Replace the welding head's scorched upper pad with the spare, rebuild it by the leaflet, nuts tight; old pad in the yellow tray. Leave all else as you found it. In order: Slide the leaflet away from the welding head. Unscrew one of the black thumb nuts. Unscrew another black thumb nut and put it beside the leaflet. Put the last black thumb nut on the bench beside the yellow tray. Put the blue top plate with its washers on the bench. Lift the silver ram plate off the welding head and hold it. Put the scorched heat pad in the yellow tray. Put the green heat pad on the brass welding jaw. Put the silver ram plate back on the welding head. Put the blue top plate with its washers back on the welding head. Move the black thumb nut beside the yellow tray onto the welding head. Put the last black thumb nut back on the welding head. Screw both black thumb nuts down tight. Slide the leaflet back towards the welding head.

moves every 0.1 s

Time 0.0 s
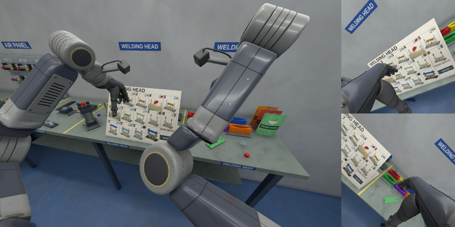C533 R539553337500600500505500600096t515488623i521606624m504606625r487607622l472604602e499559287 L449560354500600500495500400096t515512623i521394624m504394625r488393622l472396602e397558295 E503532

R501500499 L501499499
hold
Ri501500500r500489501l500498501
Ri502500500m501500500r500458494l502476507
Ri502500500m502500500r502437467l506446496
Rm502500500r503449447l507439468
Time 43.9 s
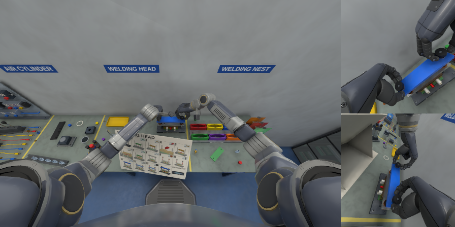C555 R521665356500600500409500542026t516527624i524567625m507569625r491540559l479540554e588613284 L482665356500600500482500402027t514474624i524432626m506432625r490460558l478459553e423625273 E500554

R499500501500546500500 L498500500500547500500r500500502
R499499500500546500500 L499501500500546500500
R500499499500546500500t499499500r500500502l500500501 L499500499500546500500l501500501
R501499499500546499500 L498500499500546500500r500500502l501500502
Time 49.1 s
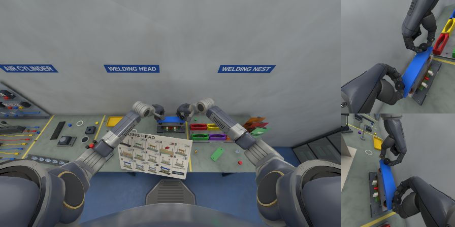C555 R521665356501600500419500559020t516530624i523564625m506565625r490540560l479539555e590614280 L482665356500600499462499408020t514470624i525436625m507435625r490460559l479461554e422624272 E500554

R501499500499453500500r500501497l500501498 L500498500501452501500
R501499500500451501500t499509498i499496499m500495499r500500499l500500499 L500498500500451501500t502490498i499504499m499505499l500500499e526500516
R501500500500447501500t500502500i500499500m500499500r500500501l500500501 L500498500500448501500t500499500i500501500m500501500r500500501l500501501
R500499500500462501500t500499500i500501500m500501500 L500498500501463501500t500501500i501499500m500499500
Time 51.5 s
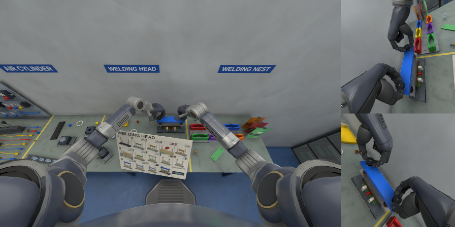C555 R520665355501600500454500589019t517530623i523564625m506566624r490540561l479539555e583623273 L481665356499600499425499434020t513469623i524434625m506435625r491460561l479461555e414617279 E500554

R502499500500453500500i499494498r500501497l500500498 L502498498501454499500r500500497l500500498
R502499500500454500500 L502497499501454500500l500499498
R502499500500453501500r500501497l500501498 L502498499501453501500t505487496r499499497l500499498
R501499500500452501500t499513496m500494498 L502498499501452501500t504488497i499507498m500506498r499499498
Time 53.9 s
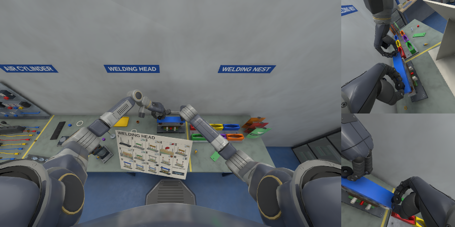C555 R521665356500600500499500600020t516530624i524565625m506566625r490540561l479539555e574627272 L481665356499600500403499475021t514470623i524434625m506433625r490460564l479461558e415611287 E500554

R501499500500451500500t500515496i499492498l500500498 L502499500500452500500t502491497i499506498m500505498r500500497l501500497
R501499499500453500500r500501497l500500498 L502499500501453500500t502489497i499506498m500506498r500500497
R500499499500453501500e527476521 L501498500501453500500t502487496i499506498m500506498l500500498
R500500499500452501500 L500498500501453500500r500499497l500500498
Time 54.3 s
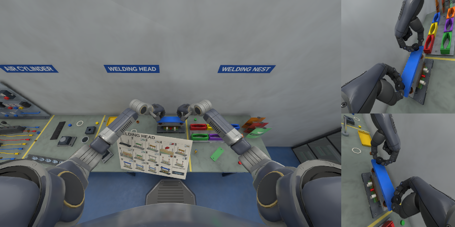C555 R521665356501600500440501580020t516529624i524564625m506565625r490541558l479540553e586620276 L481665356500600499437499422021t514470623i524435625m506434624r490460561l479461555e418622274 E500554

R501500499500452500500r499501498l500501499 L500498500501452500500t503485496i499506499m499506498l500500498
R500499499500451500500 L500498500500450500500r500499497l500499498
R500500499500449500500t499509498i499496499m500496499r500500499 L500498500500449501500t502491498i499504499m500504499r500500499l500500499
R500500499499447500500t500501500i500499500m500499500r501500501l500499501 L499499500500447501500t500499500i500501500m501501500r500501501l500500501e530494527
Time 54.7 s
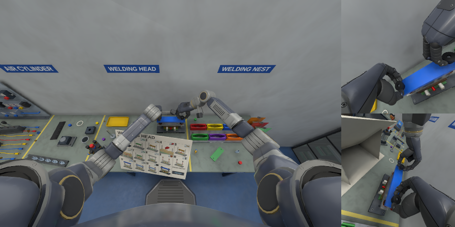C555 R521665356501600500400501509020t516529624i524565625m506565625r490542556l478541552e585609291 L482665356501600499515499401020t514470624i524435625m506434625r490459558l478460553e431627274 E500554

R499499499500454501500t500499500i500501500m500501500 L499498500501454501500t500502500i500499500m501499500
R499499499500475501500t500497500i500502500m500502500r500500501 L499498500501475502500
Ri500502500m500503500 L500499499500492501500
R500498497
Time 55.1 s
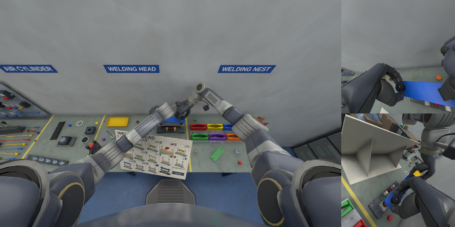C555 R521665356500600500406500467025t517526624i524567625m506567625r490541558l478540553e577602300 L481664356500600500555500417025t513474624i524434625m507433625r490460559l478460554e438624280 E500554

Ri500501500m500501500r500499501l501500501 L500499498
Rt499499500r500499504l501499504 Lt501497500
R500501499500508500500i500501500r500499504 L499500499500509500500t501497499
R500501499500530500500t499499500 L499500499500531500500
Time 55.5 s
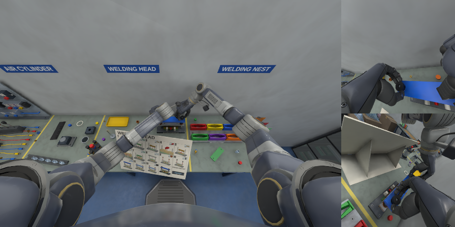C555 R521665356500600500404500471027t516526624i524568625m506568625r490540561l479539556e578603299 L481664356500600500551500414024t514473624i524434625m507433625r490460559l478460554e437625279 E500554

R500500498500547500500r500500502l500500502e529523464 L499500499500547500500e472506477
R499498497501550500500r500500502l500500502 L499499498500550500500
R499498498500548500500 L499499498500549500500
R498499499500547500500r500500502l500500502 L499500500501547500500t498497500e471489501
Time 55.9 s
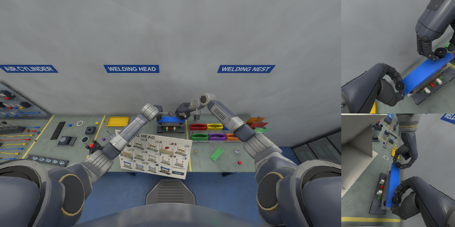C555 R521665356501600500406501533028t516525624i524568626m506569625r490540563l479539558e588613284 L481665356500600499491499400024t515472623i524434625m507433625r490460559l478460554e425626272 E500554

R498500500500546500500r500500502 L499500500500546499500t498498500
R499500500500546501500 L499500500500547499500
R500499500500547500500 L499499499500547499500
R501499499500549499500 L499499499500548500500
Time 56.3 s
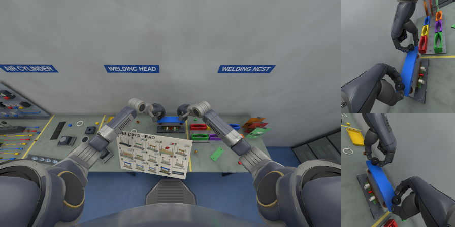C555 R520664356499600500458500591028t516525624i524568626m506568625r491540565l479539559e583622273 L481665356499600500422499437024t514472624i524433625m507433625r490460559l478460554e415617279 E500554

R501500499500550499500 L500499500500549500500i500501499
R501501499500550499500t499505500i500495500m500495500e471504513 L500499500499550499500t501499500i500502500r500500507l501500506
R501501499500552499500 L501499499499553499500t502493499i499505499m499504499r500499505l501500504
R501500499500544499500t500502500i500498500m500499500 L502498499500544499500t503487497i499508498m499507498r500499500l500499500
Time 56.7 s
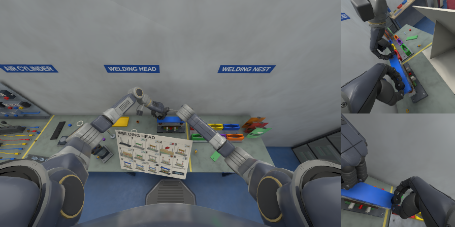C555 R521664356499600500532500595023t514528624i524565626m506566626r491540565l479539559e570626277 L481665356499600499400499509023t514471624i524433625m506433625r490460564l479461558e420606295 E500554

R500500498500505499500t501504499i499499499m500499499 L501498499501504499500t502486496i499509498m499507498r500500497l500500497
R501500498500466499500t503511497i499496499m500496498r500500498l501501498e522503485 L500499498501465500500t500485495m500506498r500500497l501500498
R501499497500451500500t502517495i499493498m500493497r500500497 L500498497501451501500t499485495i499508498r500500497l501499498
R501499498500451500500t500515495l501500497 L501498498501451500500t499487496l501499498e482520466
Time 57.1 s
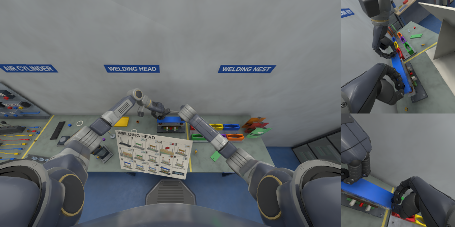C555 R521665355500600500514500599021t516529624i524565625m506566625r491540564l479539558e575626273 L481665356499600500400499490020t515469623i524434625m506434625r490460561l479460555e416610288 E500554

R501499499500452500500t499515496i499490497m500491497r500500497l500500497 L501499499500452499500t501486496m500508497r500500497l500500498
R501499500500453500500t499514496r500500497e530481510 L501499499500453499500r500499497l500500498
R500499499500454500500l500500498 L501498499501454500500m500507498l500500498
R501499499500454500500i498492498r499500497l500501498 L501498500501454500500
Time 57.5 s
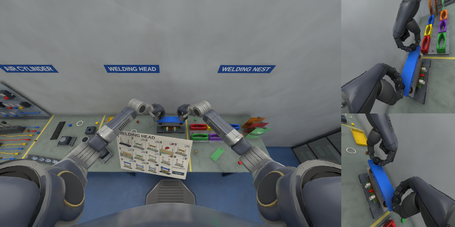C555 R521665356500600500446500584020t516530624i524564625m506565625r491540561l479540555e586620275 L481665356500600499432500427020t513470623i524435625m506434625r490459558l479460552e415619276 E500554

R501500499499453500500 L501498500500454500500
R501500499499453500500r500501497l500501498 L500498500500453500500r499499499l500499499
R501499500500452500500t500514496i499493498m500492497 L500498500500452501500t502486496i498506498m500506498
R501499500500450500500t500506499i500497499m500496499r500500499 L500498500500450501500t501494498i499503499m500503499e529499520
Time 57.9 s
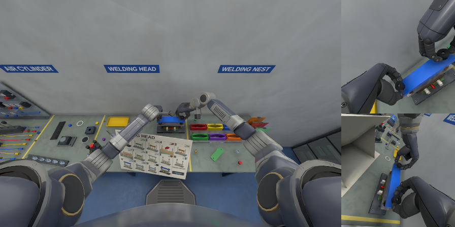C555 R521665356501600500402501520020t515530624i524564625m506565625r490541557l478541553e587609289 L482665356500600499504499400020t513470624i524435625m506435625r490458556l478459551e428626273 E500554

R500499499499448500500t500499500i500501500m500501500r500499501l500500501 L499498500501448501500t500501500i500499500m500499500r501501501l500501501
R500499499499478501500t500498500i500502500m500502500 L499498500501478501500t500502500i500498500m500498500
R499499499500522501500t500497500i500503500m500503500e514510484 L500499499500523500500t500501500m500497500e485502490
R500499497500547500500 L499499497500547500500i500498500m500499500
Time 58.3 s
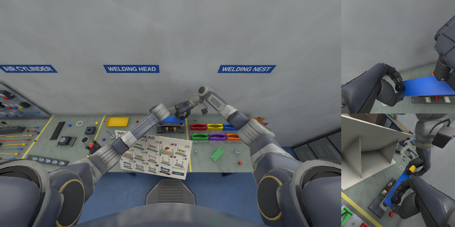C555 R521665355500600500401500486024t516528624i524566626m506567625r490540558l478541553e584606293 L482665356500600500538500407026t512474624i524434625m506433625r491459557l478460552e432625276 E500554

R499498496500551500500m500501500e515528461 L499499496500551500500
R498498498500549500500e503528464 L500499498500550499500e470491496
R498499501500547500500 L500500500500548499500r500500501l501500501
R499500501500546500500 L499501500500547499500t500501500
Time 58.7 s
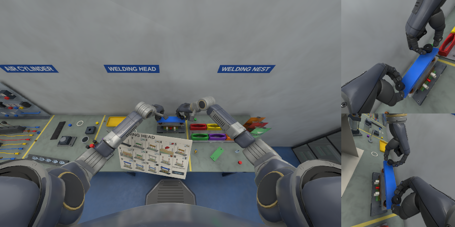C555 R521665356500600500423500564027t516526624i524568625m506569625r490540558l478541553e587617279 L482665356499600500457499410026t513473624i524432625m506432625r491459557l478460552e419623274 E500554

R500500500500546500500r500500502l500499501 L499500500500546499500
R500499499500546500500t499499500l501498503 L499499499500546499500
R500499498500546500500r500501504l501499504 L500499498500547499500t501501500m500499500r499501502l500501502
R501500499500547499500i500501500r500501504 L500498499500548499500r499502503l500502503
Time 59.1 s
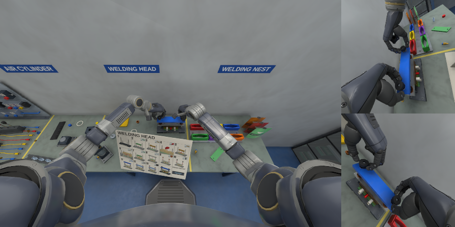C555 R520664356499600500482500598027t515526624i524568625m506569625r490540561l479539556e577626271 L481665356499600500409499459027t513474624i524432625m506432625r491459559l479460553e413612284 E500554

R501501499500550499500t500504500i500495500m500495500r500500505l500500504e472500518 L501498500500549499500t502496500i500504500r499500507l500501506
R501501499499553499500i500495500 L501499500500552499500l500500505
R501500499500533499500t500501500i499500500m500499500 L501499500500533499500i500504500r500499504
R500500498500490499500t501504499i499500499m500500499l500500499 L501499499501490500500t500499500i499501500m500501500
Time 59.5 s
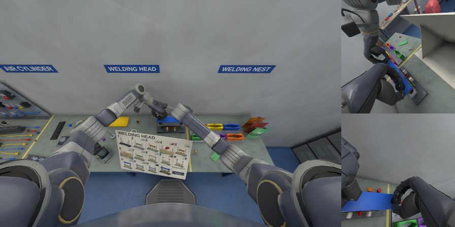C555 R521664356499600500544500590023t515527624i524565626m506565626r491540566l479539560e567625278 L482665356500600500402500522024t515472624i524434625m506431625r490460565l479461559e423603298 E500554

R501500497499459499500t502511497i499497498m500497498r500500497l501500497e524504482 L500499498501458501500t500492498i499503499m500504499r500500499l500500499e472519469
R501498497500449499500t501513497i500495499m500496498 L500498496500449500500t501486496i498507498m500507498r500500497l501500497e477525462
R500498498501449499500t500513497i499495499m500494498l501501497 L501498497500450499500t502485496i499508498m500507498e492529462
R500499500500451500500t499512496i499493498m500492497r500500497l501500497 L501499500500452500500t503486496i499509497m500508497r500500497l501499497
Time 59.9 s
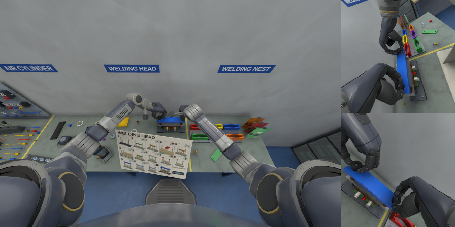C555 R521664356500600500480500598021t516530624i524565625m506566625r491540563l479539557e578626271 L481665356500600499410499457020t513469623i524435625m506433625r490460563l479461557e414614283 E500554

R501499500500453500500t500510497m500493497l500500498 L501499500501453500500r500500497
R501499499500454500500t500511497r500500497l500500498 L501498500501453500500t504485496l500500498
R501499499500453500500t500513496r499500497l500500498 L500498500501453500500i498508498m499507498r500500497l500500498
R501499499499452500500l500501498 L500498500501452500500l500500498
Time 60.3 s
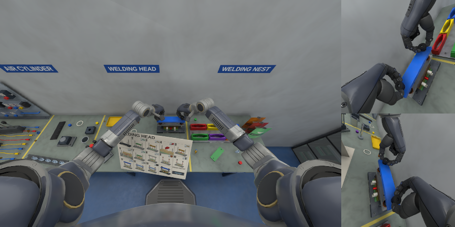C555 R521665356501600500421501561020t516529624i523564625m506565624r491540560l479539554e588617279 L482665356500600500460500408020t514470624i524436625m506435624r490460560l479460554e420624273 E500554

R501499499499451500500r500501498l500501498 L500498500500450500500
R500499499500449501500t500508498i499496499m500496499l500500499 L500499500500449501500t501491498i499505499m500504499e529501516
R500499499500446501500t500501500i500499500m500499500r500500501l500499501 L499499500500447501500t500498500i500501500m501500500r500500501l500500501
R499498499500454500500t500498500i500501500m500501500 L499498500500454501500t500501500i500499500m501499500
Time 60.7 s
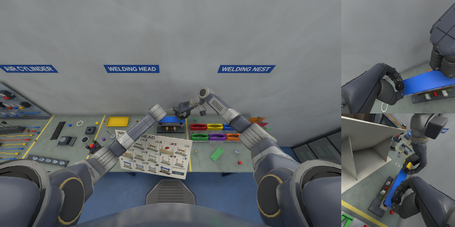C555 R521665356500600501401500488021t516529624i523565625m506566625r491540558l479540552e582606295 L481665356501600500535499406021t514471624i524435625m506435625r490460559l478460553e433626277 E500554

R499498499500475500500i500501500m500501500 L499498499500475501500t500502500i500497500m500497500
Rt499499500 L500499498500492501500
Lm500499500
R499499497 Lt501499499
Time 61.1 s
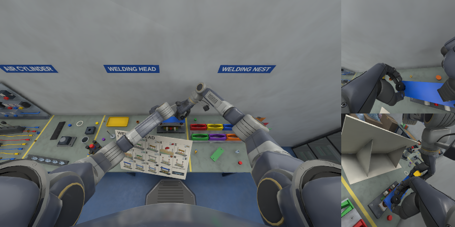C555 R521664356500600501406500467025t516527624i524567625m506567625r490540559l478539554e577602300 L482664356500600500555500417026t514474624i524433625m506432625r490460560l478460554e438624280 E500554

Lm500501500
Ri500499500 Lt501501500r500500502l500500502
hold
R499499498
